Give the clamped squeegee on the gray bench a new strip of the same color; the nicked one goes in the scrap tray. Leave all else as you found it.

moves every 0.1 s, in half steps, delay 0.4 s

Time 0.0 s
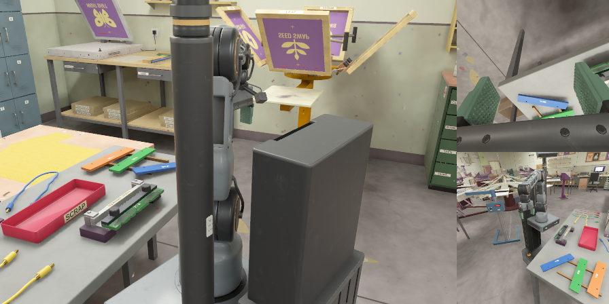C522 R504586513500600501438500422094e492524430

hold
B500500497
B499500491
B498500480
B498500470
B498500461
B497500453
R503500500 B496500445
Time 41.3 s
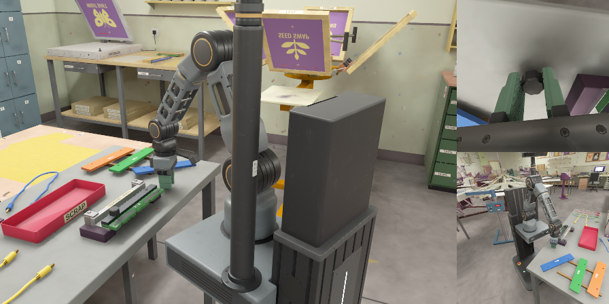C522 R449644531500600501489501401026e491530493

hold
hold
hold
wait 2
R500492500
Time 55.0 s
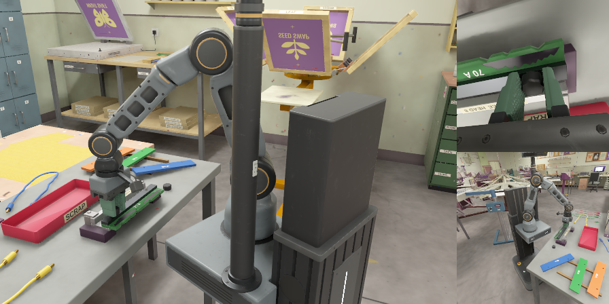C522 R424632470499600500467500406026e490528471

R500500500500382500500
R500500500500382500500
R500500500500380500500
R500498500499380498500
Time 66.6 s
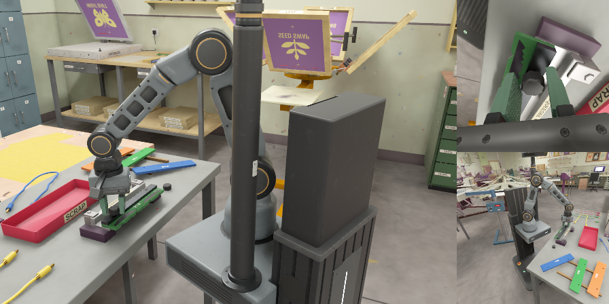C522 R424631470500600500400500496033e490528471

R500500500501616502500
R500500500500578500500
R500500500500532500500
hold
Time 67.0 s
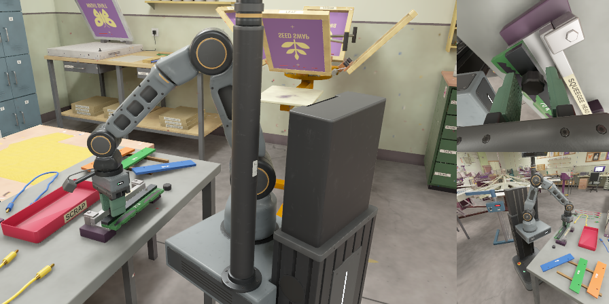C522 R424631470500600500435500576033e490528471

hold
R501500502500498500493
hold
R500500500500500500500
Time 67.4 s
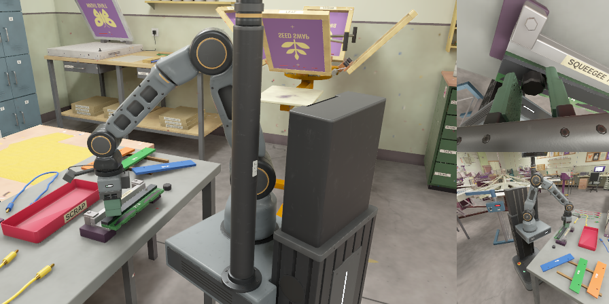C522 R424631470500600500476500597033e490528471

R500500500500500500493
hold
R500500500500500500493
R500500500500498500504
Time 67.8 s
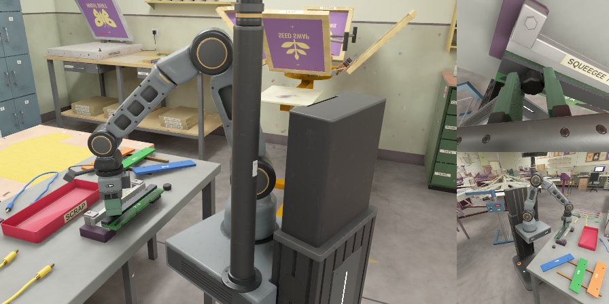C522 R425631470500600500475500597027e490528471

R500500500500460500500
R500500500500412500500
R500500500499388498500
R500500500499382498500
R500498500499382498500
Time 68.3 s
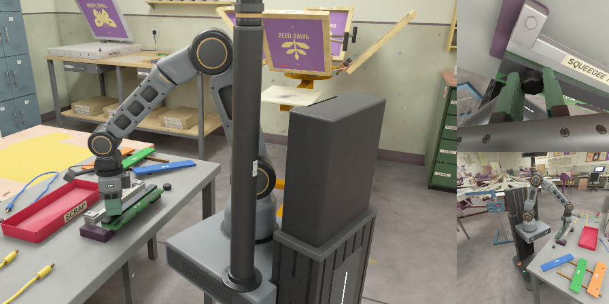C522 R425631470500600500475500597026e490528471

R500498500499382498500
R502498499499382498500
R502498499499380498500
R502498499500382497500
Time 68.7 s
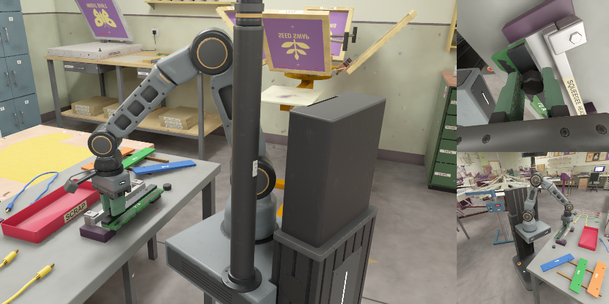C522 R425631470500600500415500553026e490528471

R502498499500380497500
R502498499500380497500
R502498499500380497500
R503498500500380497500
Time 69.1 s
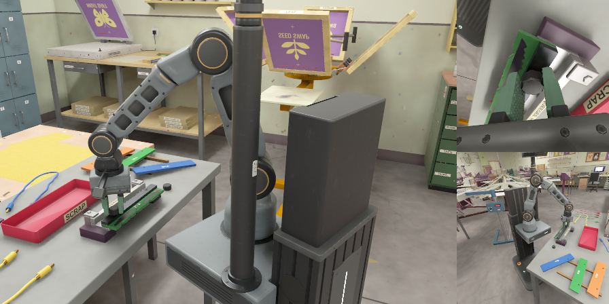C522 R424631470499600500406499467026e490527471

R503496500500382497500
R503496500500382497500
R503496500502380499500
R503496500500380500500
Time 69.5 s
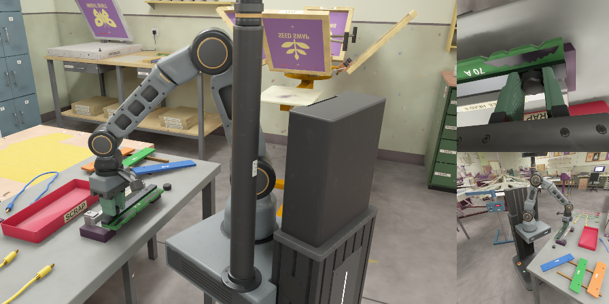C522 R424631470499600500467500405026e490527471

R500498500499380498500
R500500500500382497500
R500500500500382500500
R500500500500382500500
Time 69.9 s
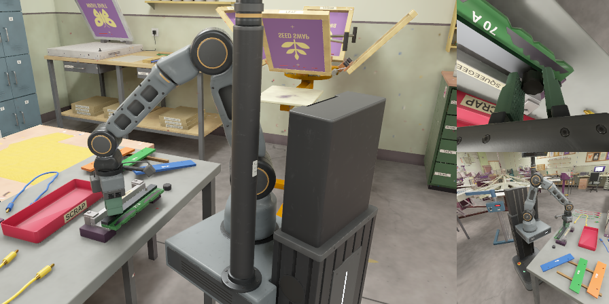C522 R424631470500600500553500415026e490527471

R501498502500380500500
R500498500499380498500
R500498500499380498500
R500500500500382500500
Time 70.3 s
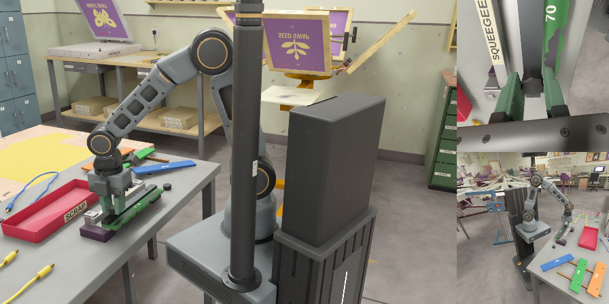C522 R424631469500600500599500488026e490527471

R500500500498384501500
R500498500499420498500
R500498500500468500500
R500500500
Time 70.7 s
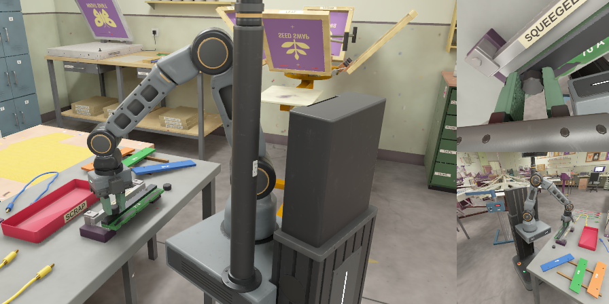C522 R425630470500600500571499571026e490527471

R500500500500500500500
hold
hold
R500488500500504500500
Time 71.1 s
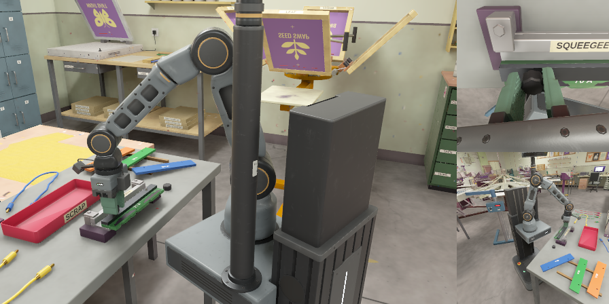C522 R425630470500600500521500598026e491527471

R498472494500510500500
R489464470500524500500
R476466440500540500500
R463480414500552500500
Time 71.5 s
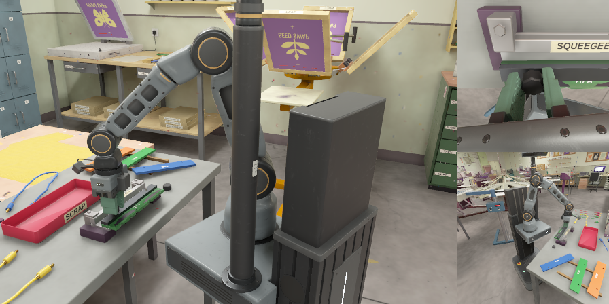C522 R425630470500600500520500598026e491527471

R459500400500560500500
R466538412500564500500
R474574434498564501500
R486586466498554501500
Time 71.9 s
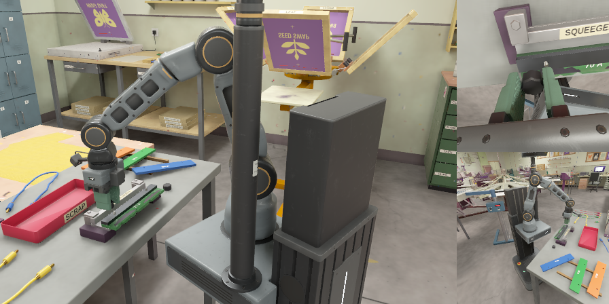C522 R422623463500600501538500593026e492527469

R496580488498544501500
R500558500500530503500
R501536502501514502500
R501518502
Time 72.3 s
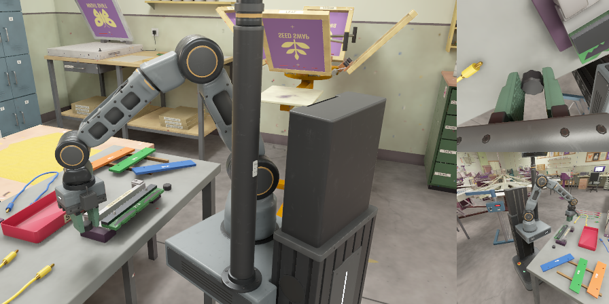C522 R414630445501600501575499566026e481532462

hold
hold
hold
R500500500500500500510
